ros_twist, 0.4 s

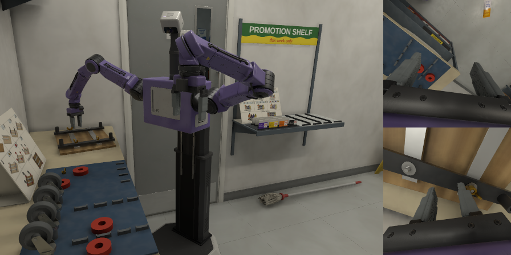R 205 -734 65, 0 0 -100, 99 13 0, 41. L 436 391 357, 0 0 -100, 0 100 0, 94. Base. Camera 1098 907 550, -77 -58 -27, -61 79 2

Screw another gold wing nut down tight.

right_twist: {linear: {x: 0.081, y: 0.014, z: -0.002}, angular: {x: 0.00, y: 0.00, z: 0.00}}
right_gripper: {position: 0.041}
left_twist: {linear: {x: 0.000, y: 0.000, z: 0.000}, angular: {x: 0.00, y: 0.00, z: 0.00}}
left_gripper: {position: 0.094}
cmd_vel: {linear: {x: 0.000, y: 0.000}, angular: {z: 0.000}}
